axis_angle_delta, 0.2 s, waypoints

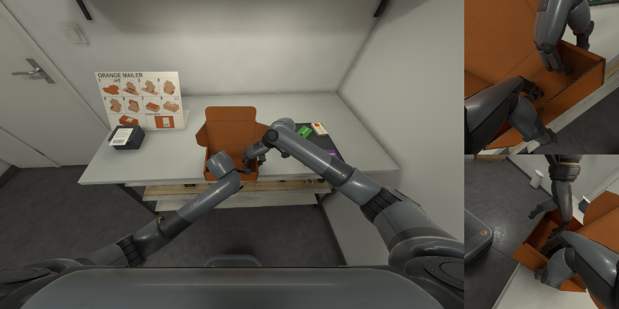R 521 -104 860, 0 -12 -99, -1 99 -12, 19, tips 17 34 122, 26 70 125, 6 70 125, -15 69 121. L 479 19 843, -10 0 -99, -99 1 10, 80, tips 16 0 124, 28 -93 125, 6 -99 123, -17 -93 121. Base. Head 0 52. Camera 124 0 1445, 62 0 -79, 0 -100 0

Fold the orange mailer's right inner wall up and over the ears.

right position: 0.1 -0.4 0.0; rotation: 0.99 0.00 -0.14 3.5; gripper: 0.2; thumb: 0.2 1.5 -0.6; index: -0.1 -1.4 -0.4; middle: 0.0 -0.8 -0.3; ring: 0.0 -0.2 -0.1
left position: -0.5 0.4 -1.3; rotation: 0.17 0.97 0.16 3.1; gripper: 6.5; thumb: 0.0 0.0 0.0; index: 0.0 0.0 0.0; middle: 0.0 1.4 0.2; ring: 0.0 0.0 0.0
base: 0.0 0.0 0.0
head: 0.0 -0.1
